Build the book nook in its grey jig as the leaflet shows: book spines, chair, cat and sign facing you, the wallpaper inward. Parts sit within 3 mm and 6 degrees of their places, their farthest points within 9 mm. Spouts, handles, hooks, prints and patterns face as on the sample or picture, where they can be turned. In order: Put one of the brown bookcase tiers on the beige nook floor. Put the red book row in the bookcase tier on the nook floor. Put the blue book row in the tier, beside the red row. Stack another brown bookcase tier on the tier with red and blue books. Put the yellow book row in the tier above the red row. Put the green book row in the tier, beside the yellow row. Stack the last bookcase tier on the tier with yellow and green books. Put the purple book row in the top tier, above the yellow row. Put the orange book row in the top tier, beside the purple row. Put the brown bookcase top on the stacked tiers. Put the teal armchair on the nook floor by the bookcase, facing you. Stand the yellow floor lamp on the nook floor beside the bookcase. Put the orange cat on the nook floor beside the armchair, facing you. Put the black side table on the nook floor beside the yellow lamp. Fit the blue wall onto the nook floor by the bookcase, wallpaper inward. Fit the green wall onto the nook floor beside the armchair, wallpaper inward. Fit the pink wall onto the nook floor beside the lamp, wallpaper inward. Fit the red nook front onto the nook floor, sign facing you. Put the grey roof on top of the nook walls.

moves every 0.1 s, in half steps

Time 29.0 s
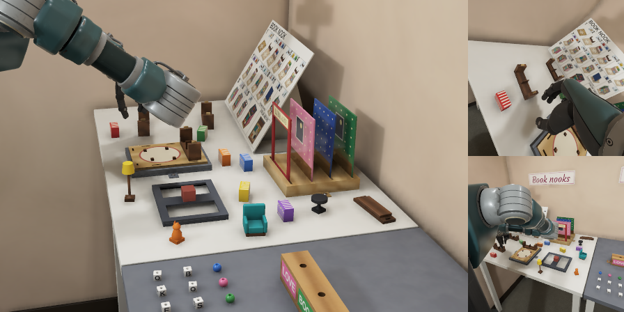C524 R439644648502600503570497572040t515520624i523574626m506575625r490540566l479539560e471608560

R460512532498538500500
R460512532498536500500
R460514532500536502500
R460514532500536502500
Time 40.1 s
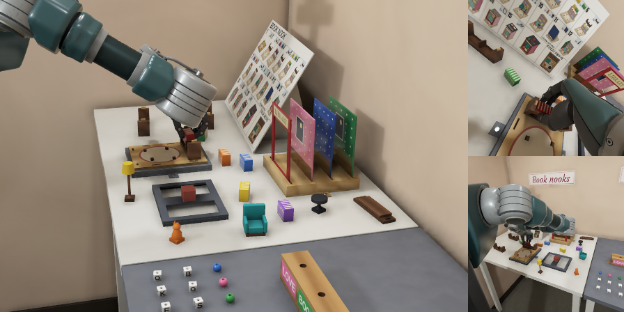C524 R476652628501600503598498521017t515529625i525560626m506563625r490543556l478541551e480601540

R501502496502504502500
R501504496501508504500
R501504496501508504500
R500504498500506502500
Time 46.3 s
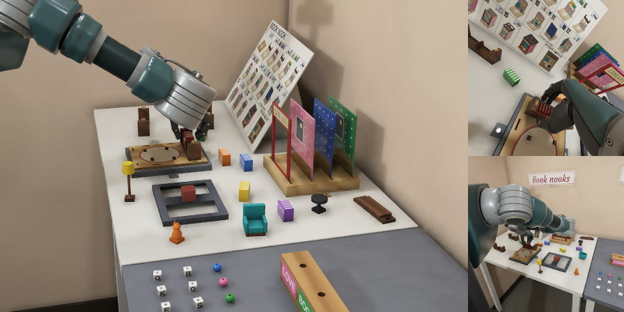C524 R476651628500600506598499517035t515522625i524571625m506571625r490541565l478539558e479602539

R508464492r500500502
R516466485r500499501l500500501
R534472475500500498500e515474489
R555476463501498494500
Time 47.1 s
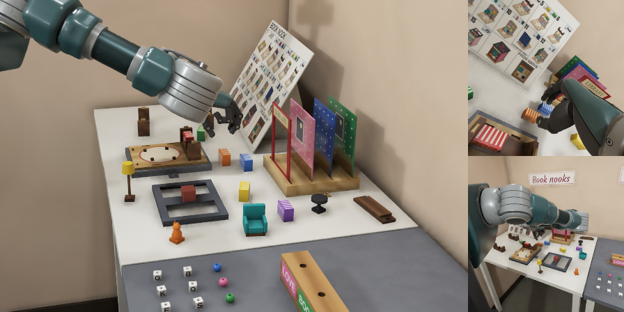C524 R497645616517598507596481521035t515522625i524571625m506571625r490540566l478539560e483592523

R575530457502494472500
R565526465503496478500
R542524474503498488500
R524522485
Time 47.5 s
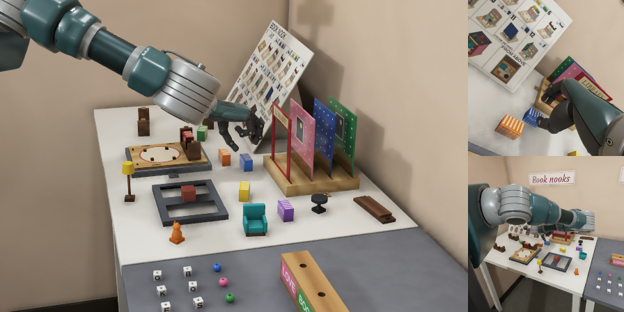C524 R512651609533594509591466524035t515522625i524571625m506571625r490540566l478539560e482591516

R510512492500500498500
hold
R499502496
hold
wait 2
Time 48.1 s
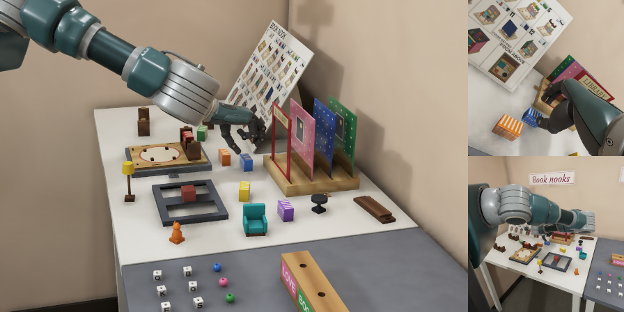C524 R513652608533594509591466524035t515522625i524571625m506571625r490540566l478539560e482591515

R498514498
R498526500500502500500
R498534500
R498536498
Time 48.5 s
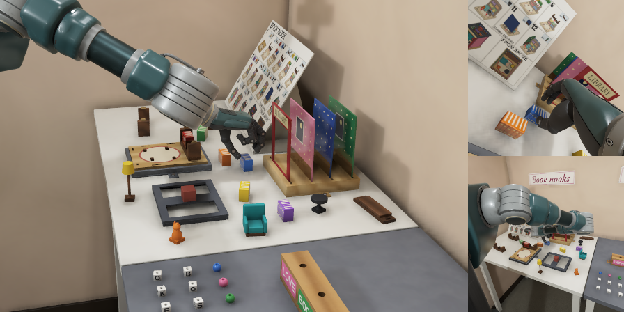C524 R513656609533594508591466524035t515522625i524571625m506571625r490540566l478539560e481593516

R499532496
R499522496e501510525
R498512498
hold
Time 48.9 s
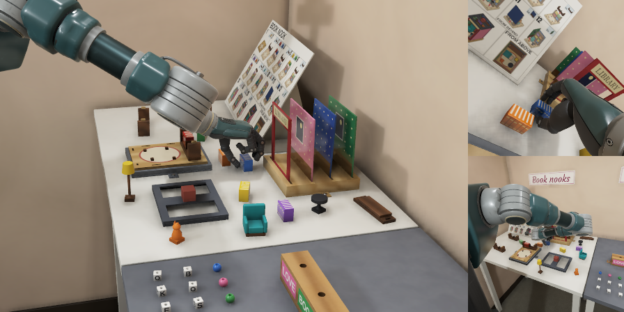C524 R513661609533594508591466524035t515522625i524571625m506571625r490540566l478539560e481595518

hold
Rt500504500i500498500m500497500
Rt500506500i500495500m500495500
Rt500506500
Rt500506500i500495500m500495500
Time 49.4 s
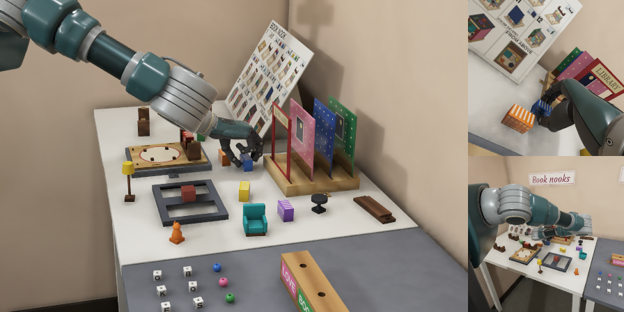C524 R513661609533594508591466524026t515527625i524568625m506567625r490540566l478539560e480595518

Rt500505500i500495500m500495500
Rt500505500i500495500m500495500
Rt500504499i500499500m500499500
R501502496t501511497i499497499m500497498r500500498l501500499
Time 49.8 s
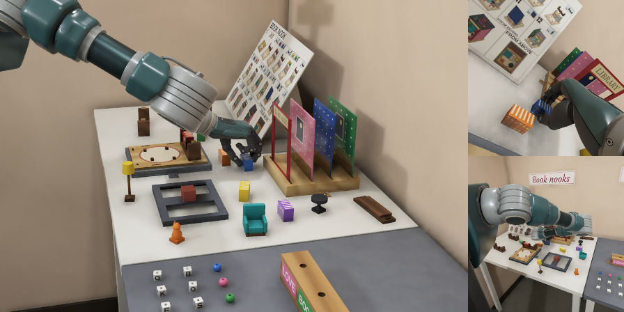C524 R513661609533594508591466524021t515529625i524564626m506564626r490540566l478539560e480595518

Rt502517495i499494498m500494497r500500497l501500497
Rt502518494i499492497m500492496
Rt501518494i499491497m500491496r500500497l501500497
Rm500491497r500500497l501500498
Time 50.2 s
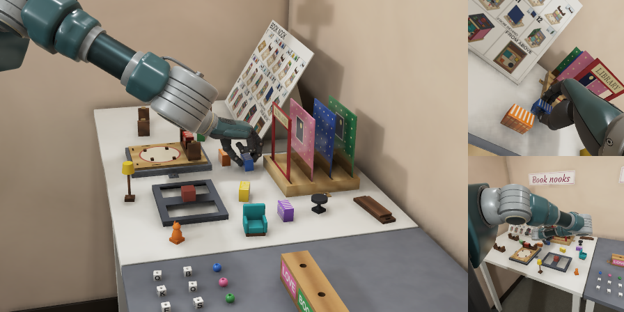C524 R513661609533594508591466524018t515531624i524564625m506564625r490540563l479539557e480595518

Rl500500498
Rr500500497l500500498
hold
R498498498r500501497l500501498
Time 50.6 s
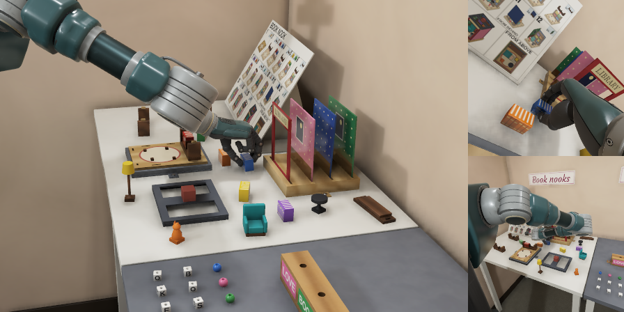C524 R513661609533594508591466524018t515531624i524564625m507564625r490540559l479539554e480595518

R497484497
R492466500
R474450505502500500500t502518494r499501499l500501498
R455440509502498502500
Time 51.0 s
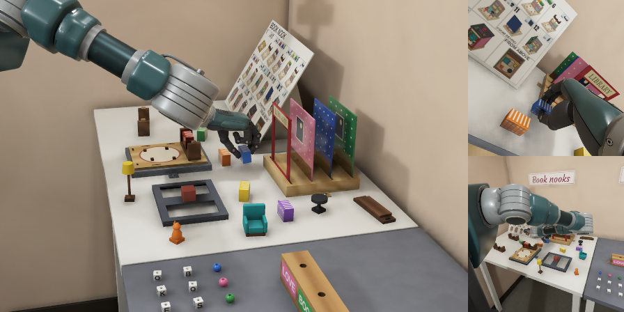C524 R510654610533594509591466523018t515531624i524564625m507564625r490541557l479541552e481593517

R438436513e510494527
R423438514502496502500r500501499l500501499
R409452515501496504500
R405468514
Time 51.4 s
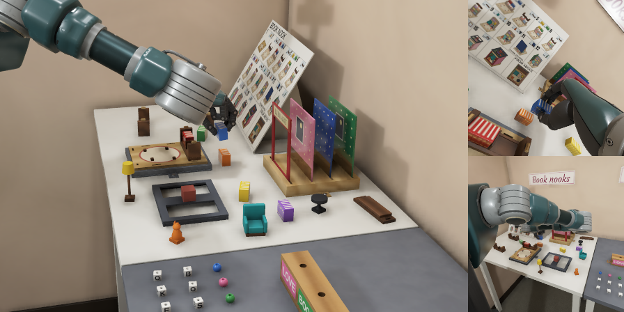C524 R494641613531595511591467525018t515531624i524564625m507564625r490542556l478542551e482592520

R415486512500498502500
R433498508500498502500e495526552
R456510503e495520540
R478516499e496516530
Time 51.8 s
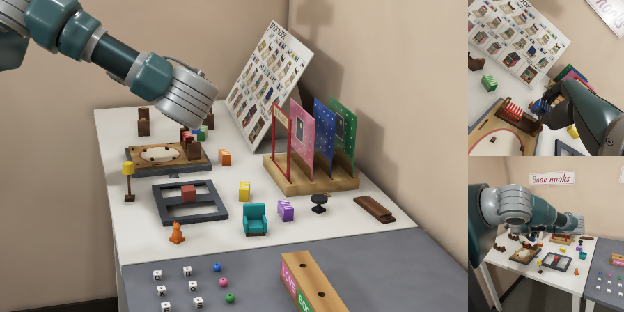C524 R480639615530595511591469526018t515531624i524564625m507564625r490542556l478542551e481598527

R490514498
hold
hold
R501502496
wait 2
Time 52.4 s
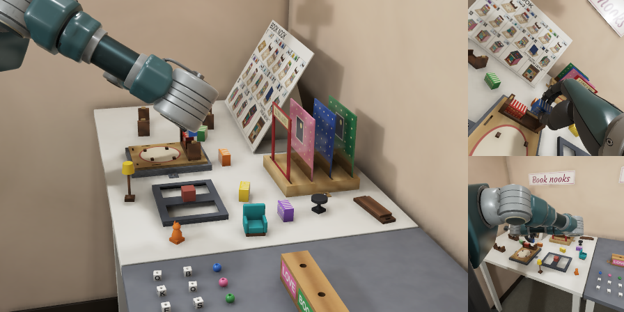C524 R478641616529595511591469526018t515531624i524564625m507564625r490542556l478542551e481599528

hold
hold
hold
R501502496
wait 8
R500506498497502503500
R502512500496504507500
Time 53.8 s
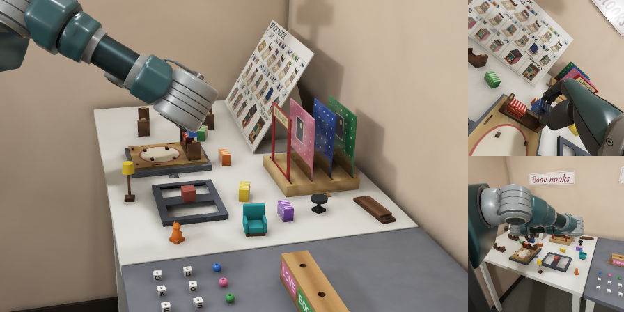C524 R478642616528596509592471526018t515531624i524564625m507564625r490542556l478542551e481599528

R502512500496504507500
R500510498495504505500
R501512496
R501516496
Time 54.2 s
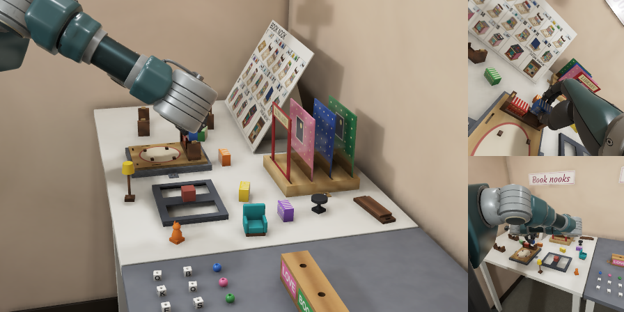C524 R478645616525597506594474524018t515531624i524564625m507564625r490542556l478542551e480600530

R499518494
R502516492
R501516494
R499518496
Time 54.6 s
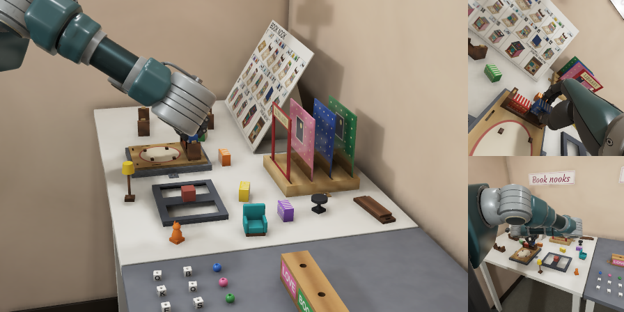C524 R479648615525597506594474524018t515531624i524564625m507564625r490542556l478542551e479601529

R498524498
R500526498
R501524496e498506518
R499520496
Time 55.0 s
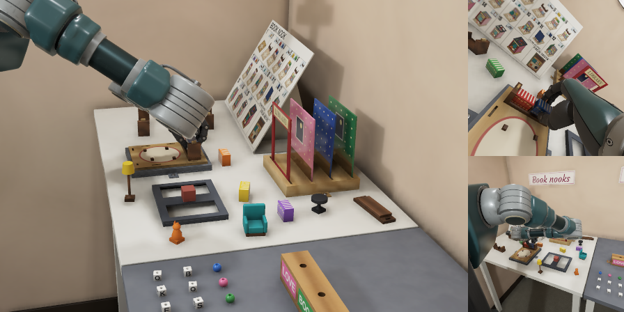C524 R479653615525597506593474524018t515531624i524564625m507564625r490542556l478542551e479602529

R498514498
R498510498
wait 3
Rt501509497i499496499m499495498r500501500
Rt501500500i500500501m500499500r500500499
Rt500499500i500501500m500501500r500499500
Rt500499500i500502500m500502500r500499500
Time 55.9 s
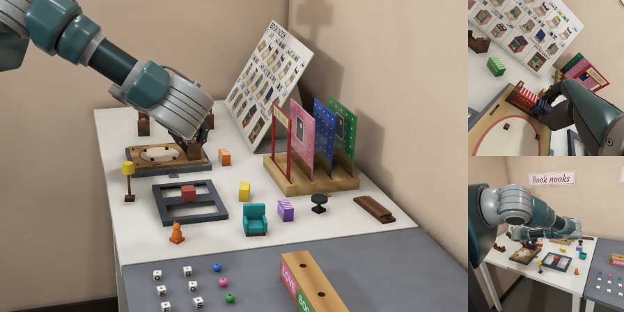C524 R479654616525597506593474524022t515529625i524566625m506566625r490541556l478542551e478603529

Rt500498500i500502499m500502500
Rt500498500i500503500m500503500r500501500
Rt500493500i500506500m500506500r500500503l500498503
Ri500504500m500504500r500498504l500499503
Rr500499507l501498505
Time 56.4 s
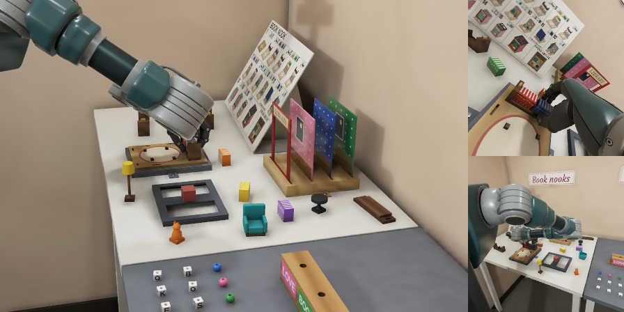C524 R479654616525597506593474524032t515524625i524571625m506571625r490541558l478541553e478603529

Rr500500504l501499503
Rr500499503l501498503
R498496498r500500502l501499503
R498480498r500500502
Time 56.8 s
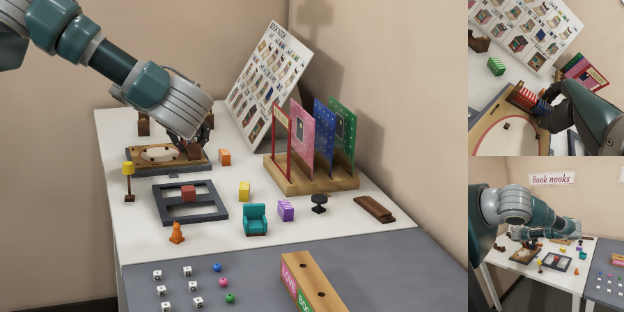C524 R478654616525597506593474524034t515522624i524571625m506571625r490540563l479539557e478603529

R500462498500498500500r500500502l500500502
R503448505500488502500r500500502
R504442517499476504500l500500501
R506450536499466506500e522462513
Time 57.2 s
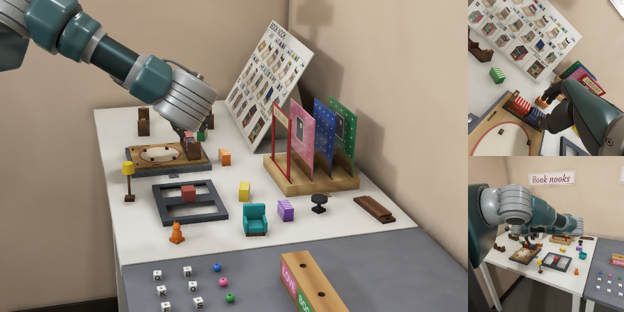C524 R479644618523597507591476533034t515522624i524571625m506571625r490540566l479539559e481598528

R507462553499462506500t500503500i500498500m500497500e521464525
R511476562499462506500t500506500i500496500m500495500e517470534
R510486568496462507500m500495500e511480541
R509494570496464507500t500505500i500496500m500495500e508488547
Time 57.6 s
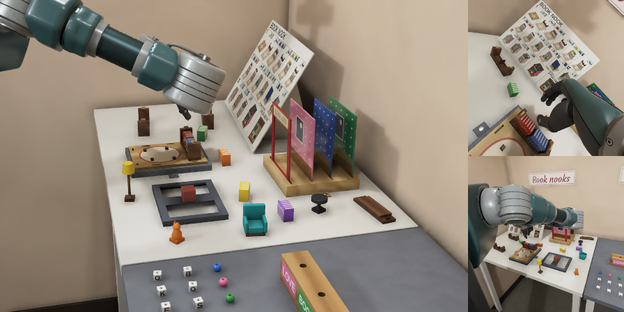C524 R481638631516598511579481558026t515527624i524568625m506567625r490540566l479539559e485591531

R509500570497464505500t500504500i500496500e507490551
R509506570497462505500t500501500i500500501m500499500e504492554
R508510567497462505500t500506499i499498500m500497499r500500499e504488558
R507514569497462503500t500501500i500498500m500499500r499500500
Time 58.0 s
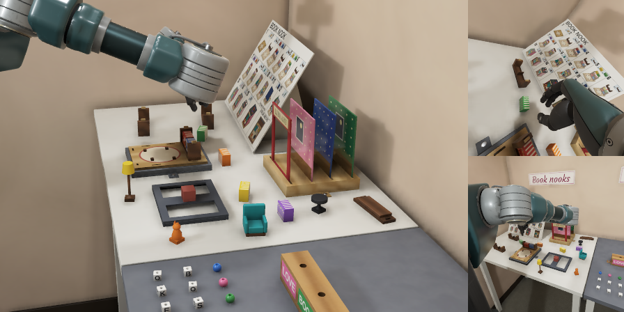C524 R482638647509599510561487578020t515530624i524566626m506564625r490540566l479539559e486588539

R507516569495462503500t500504499i500497499m500498499
R507516569495462503500t500498500i500499500m500501500r500500501
R507516569495462503500
R508516567495464503500
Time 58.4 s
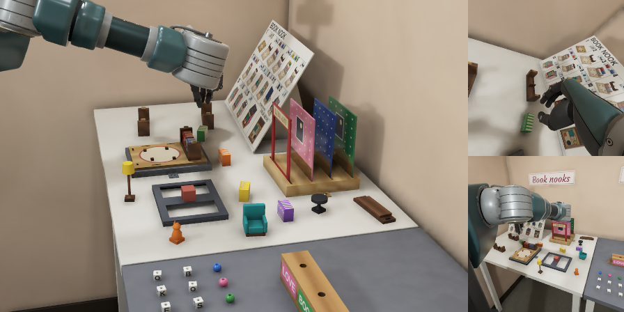C524 R484641661504600508539491592016t515532624i524563625m506563625r490540566l479539559e486585552

R508514567495464503500
R507514569494462501500
R507514569494462501500
R505514562496466499500
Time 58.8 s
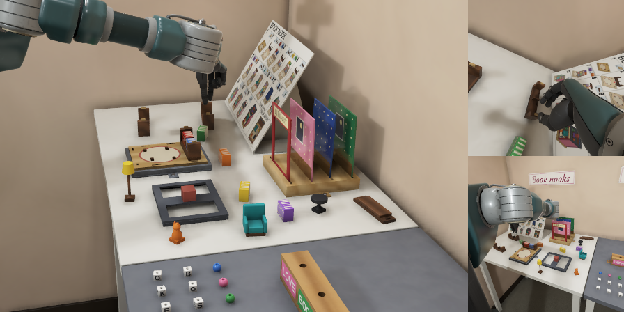C524 R486645679500600502509498600018t515530624i524563625m506563625r490540566l479539559e482582569

R503512552496470499500
R499512533498478500500
R497512516498486500500
R498508502
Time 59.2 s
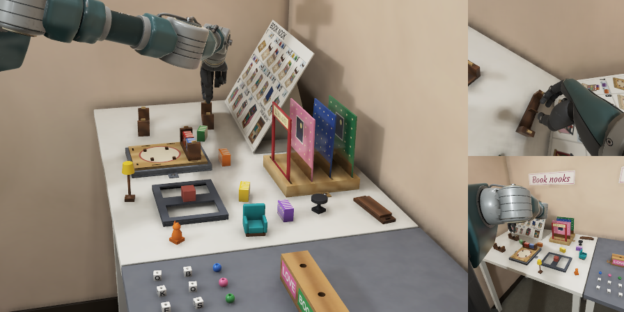C524 R486648688500600500492500600018t515530624i524563625m506563625r490540566l479539559e475584581

hold
hold
hold
hold
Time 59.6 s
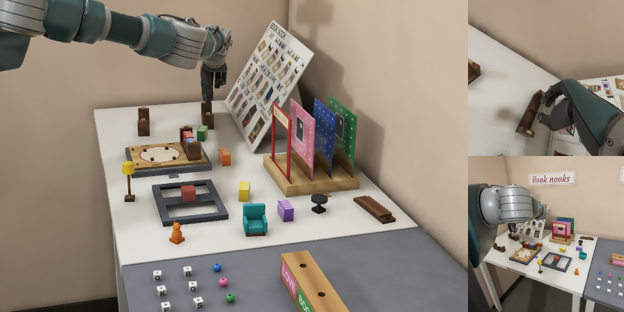C524 R486648688500600500491500600018t515530624i524563625m506563625r490540566l479539559e474584582

R497514495
R497530495
R495542495
R495542495
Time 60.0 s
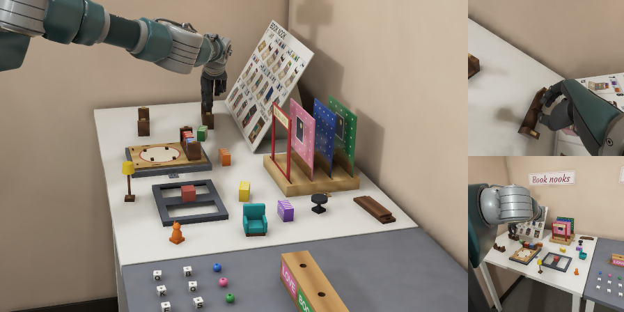C524 R486655689500600500491500600018t515530624i524563625m506563625r490540566l479539559e472587584

R495536493
R495524493
R496510491
hold
